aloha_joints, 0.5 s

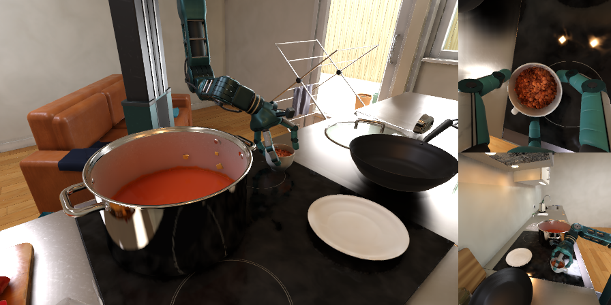R joints 60 7 95 59 -82 94, 404 -281 51, 41 -7 -91, -84 -41 -35, 84, tips 0 -54 152, 42 24 152, -42 24 152. Torso joints 832. Camera 370 -1003 420, -14 88 -46, 99 16 -1
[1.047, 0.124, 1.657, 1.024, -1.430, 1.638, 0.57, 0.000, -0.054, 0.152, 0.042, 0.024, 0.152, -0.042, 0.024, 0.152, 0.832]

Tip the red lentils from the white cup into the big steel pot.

[1.043, 0.122, 1.646, 1.024, -1.421, 1.629, 0.44, 0.000, -0.031, 0.148, 0.011, 0.006, 0.142, -0.012, 0.006, 0.142, 0.832]
